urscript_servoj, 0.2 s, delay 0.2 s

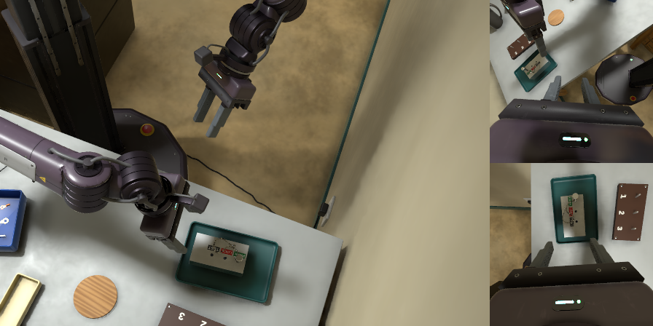R joints 13 11 -35 83 -39 -59 32, 480 -1 922, 28 26 -93, 68 -73 0, 73. L joints -19 35 -5 116 -65 -26 -6, 341 131 989, 21 -58 -79, -96 3 -28, 40. Torso joints 946. Base. Camera 757 -169 1898, -30 31 -90, 56 82 10
servoj([0.2283, 0.1984, -0.6125, 1.4556, -0.6789, -1.0223, 0.5607]) # right
rq_move(86) # right
servoj([-0.3306, 0.6070, -0.0849, 2.0202, -1.1400, -0.4502, -0.1071]) # left
rq_move(163) # left
set_torso([0.946])
set_base([0.000, 0.000, 0.0000])

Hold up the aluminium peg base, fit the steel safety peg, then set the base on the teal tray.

halt
